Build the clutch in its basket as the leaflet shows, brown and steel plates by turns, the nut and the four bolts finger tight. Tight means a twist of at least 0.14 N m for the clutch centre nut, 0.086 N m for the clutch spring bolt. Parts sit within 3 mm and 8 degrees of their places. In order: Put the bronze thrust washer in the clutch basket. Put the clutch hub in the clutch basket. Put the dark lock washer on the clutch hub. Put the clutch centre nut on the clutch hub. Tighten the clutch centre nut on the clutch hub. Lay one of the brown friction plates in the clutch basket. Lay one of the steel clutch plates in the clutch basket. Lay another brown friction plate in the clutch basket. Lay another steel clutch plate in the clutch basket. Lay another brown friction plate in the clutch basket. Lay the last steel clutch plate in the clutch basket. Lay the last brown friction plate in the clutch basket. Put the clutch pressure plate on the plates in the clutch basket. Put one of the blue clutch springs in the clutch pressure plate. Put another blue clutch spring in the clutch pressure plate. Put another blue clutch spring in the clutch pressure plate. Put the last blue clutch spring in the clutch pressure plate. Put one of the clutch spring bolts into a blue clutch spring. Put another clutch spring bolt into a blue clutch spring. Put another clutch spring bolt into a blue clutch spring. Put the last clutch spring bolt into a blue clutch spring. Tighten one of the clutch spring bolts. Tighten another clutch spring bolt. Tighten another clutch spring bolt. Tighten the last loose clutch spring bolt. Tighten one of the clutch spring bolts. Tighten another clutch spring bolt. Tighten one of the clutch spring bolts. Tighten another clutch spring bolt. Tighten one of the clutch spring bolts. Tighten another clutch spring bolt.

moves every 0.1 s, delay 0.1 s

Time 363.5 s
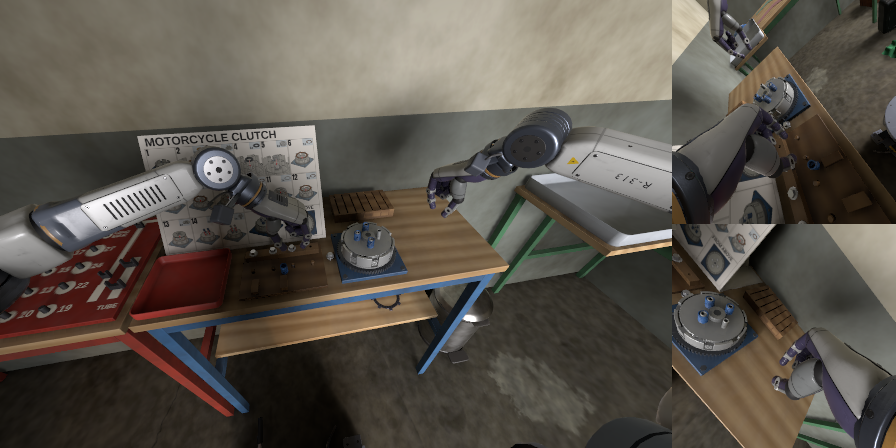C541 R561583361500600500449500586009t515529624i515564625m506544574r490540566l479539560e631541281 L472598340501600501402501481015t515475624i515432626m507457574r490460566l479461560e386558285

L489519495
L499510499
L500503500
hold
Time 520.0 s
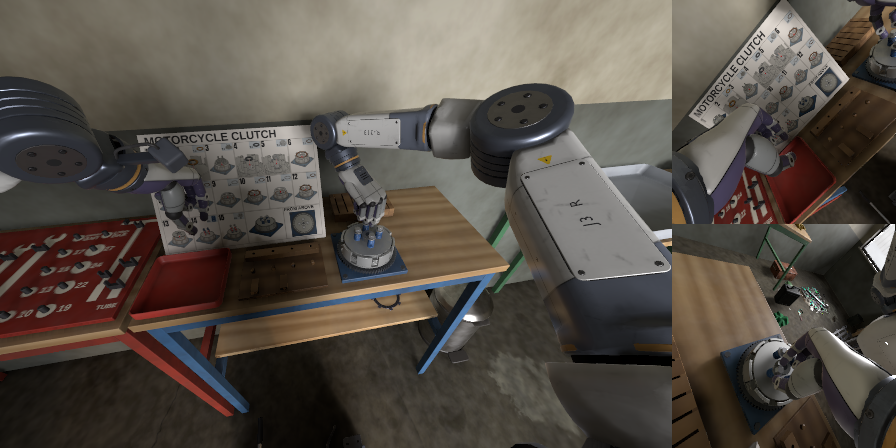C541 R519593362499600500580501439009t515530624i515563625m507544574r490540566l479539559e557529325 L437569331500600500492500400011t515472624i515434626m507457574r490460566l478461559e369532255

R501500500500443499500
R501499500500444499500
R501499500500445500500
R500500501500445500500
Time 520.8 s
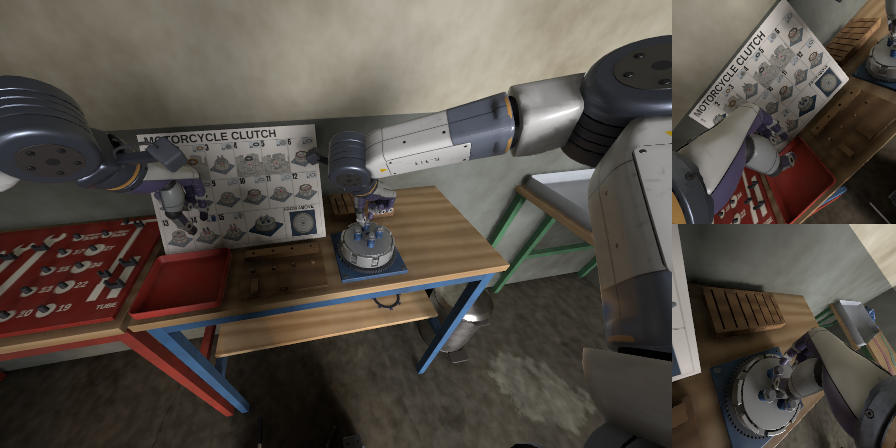C541 R519593362500600500545500589009t515530624i515563625m507544574r490540566l479539559e583519315 L437569331500600500492500400011t515472624i515434626m507457574r490460566l478461559e369532255

R501500501500444501500e551513481
R501500501500445501500
R501500501501450501500
R500501501500455501500
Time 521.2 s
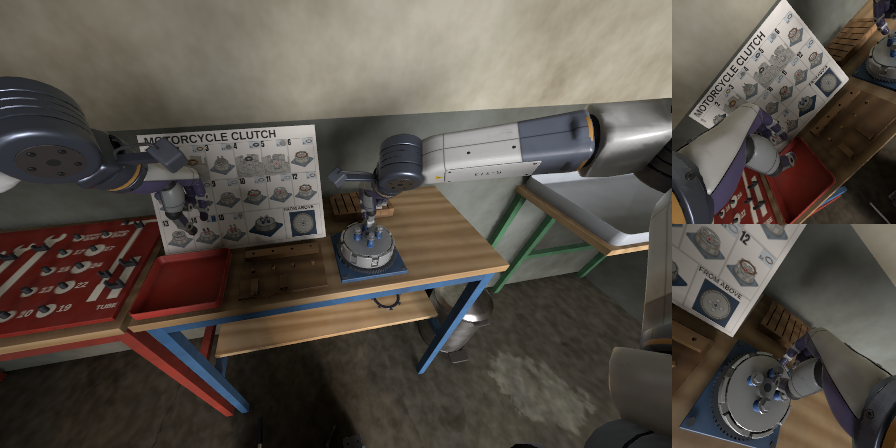C541 R519593362501600500477500597009t515530624i515563625m507544574r490540566l479539559e598523310 L437569331500600500492500400011t515472624i515434626m507457574r490460566l478461559e369532255

R500500501500460501500
R500500502500465501500
R500500502500475501500e507509498
R500501501500488501500
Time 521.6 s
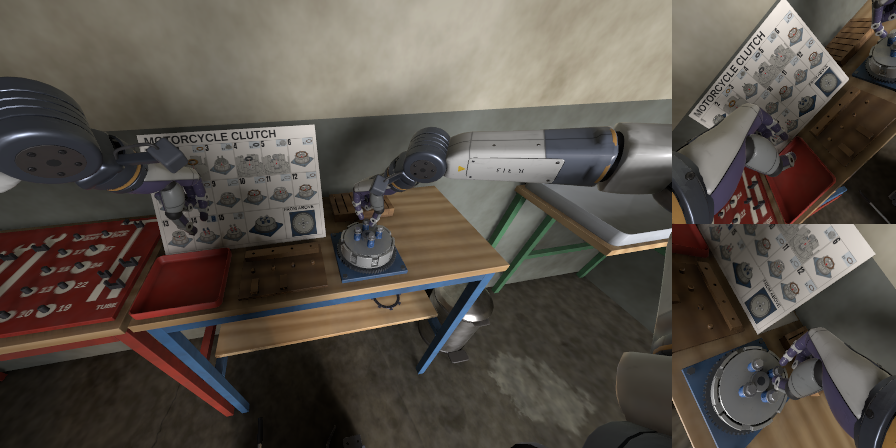C541 R519593362500600501429500570009t515530624i515563625m507544574r490540566l479539559e607530306 L437569331500600500492500400011t515472624i515434626m507457574r490460566l478461559e369532255

hold
R500500500
R501500500499500500500
R501500500
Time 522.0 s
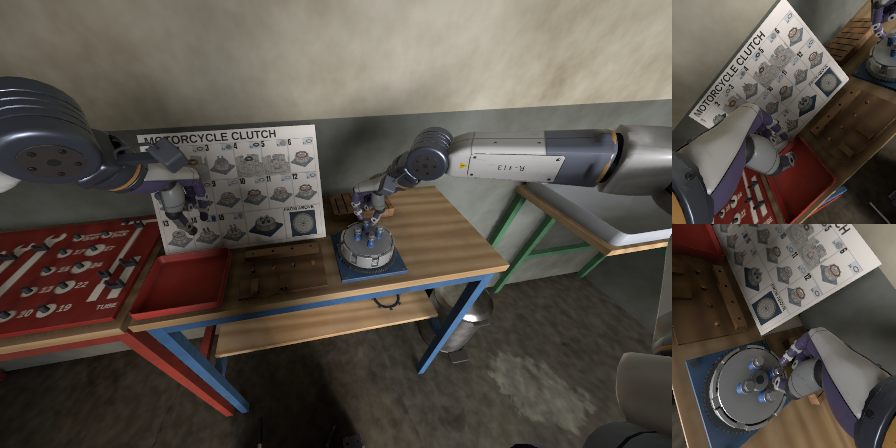C541 R519593363500600500425500566009t515530624i515563625m507544574r490540566l479539559e608531306 L437569331500600500492500400011t515472624i515434626m507457574r490460566l478461559e369532256

hold
Rt500504500i500496500
hold
Rt500504500i501495500
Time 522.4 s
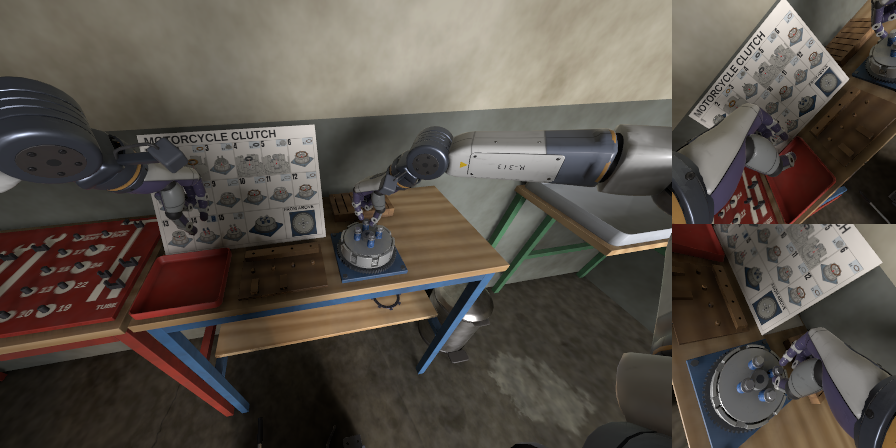C541 R519593362500600500425500566006t515532624i515562625m507544574r490540566l479539559e608531306 L437569331500600500492500400011t515472624i515434626m507457574r490460566l478461559e369532255

Rt500504500i501495500
Rt500499500i501495500
Rt500502499i500498499
Rt501507497i501494497m500500499r500501499l500500499
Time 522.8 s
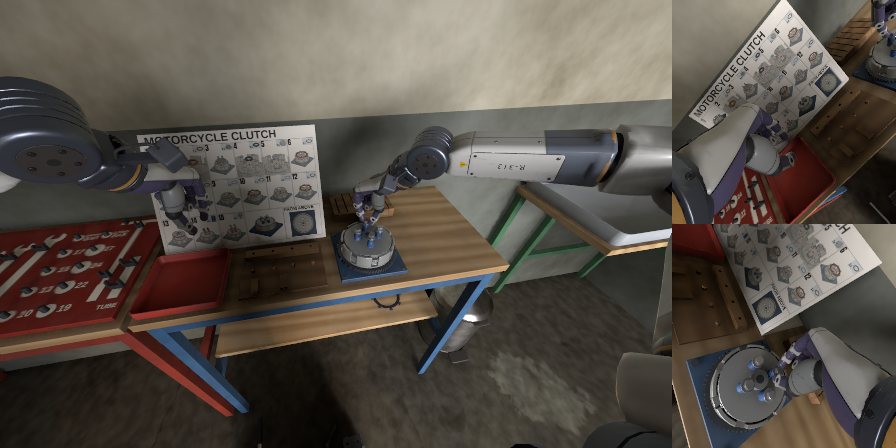C541 R519593363500600500425500566003t515533625i516558626m507544574r490540566l479539559e608531306 L437569331500600500492500400011t515472624i515434626m507457574r490460566l478461559e369532256

Rt501514496i501489496m500500497r500500497l501500497
R500500500t501515495i502488495
Rt501514496i502488496m500500497r500500497
Rm500500497r500500497l501500498
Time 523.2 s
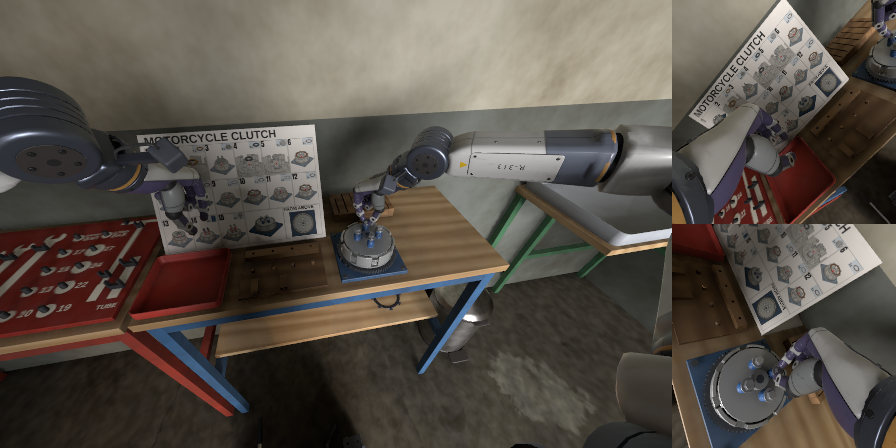C541 R519593363500600500425500566001t515535624i516557625m507544571r490540563l479539556e608531306 L437569331500600500492500400011t515472624i515434626m507457574r490460566l478461559e369532256

Rm500500497l500500498
Rm500500497r500500497l500500498
Rm500500497r500500497l500500498
R500500500500502500500
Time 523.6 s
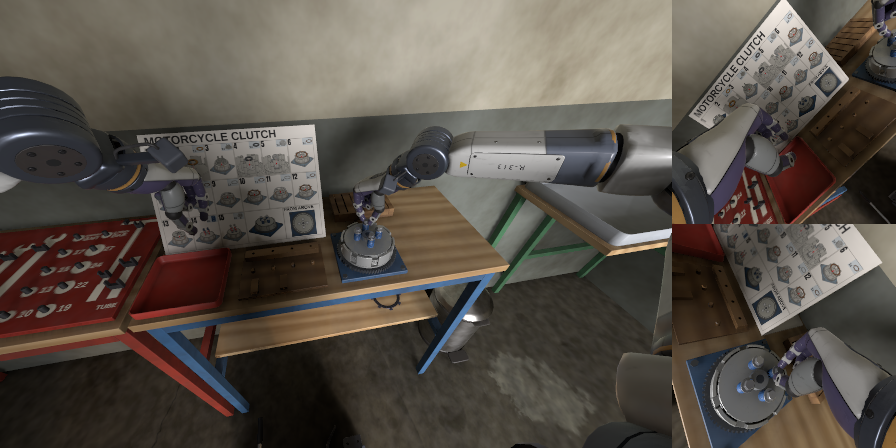C541 R519593363500600500425500566001t515535624i516557625m507544568r491540560l479539554e608531306 L437569331500600500492500400011t515472624i515434626m507457574r490460566l478461559e369532256

R500500500500513500500m500500497r500501498l500501498
R500500500500525499500
R500500500500535499500m500500497r499501498e492497506
R501500500500542500500e487505512
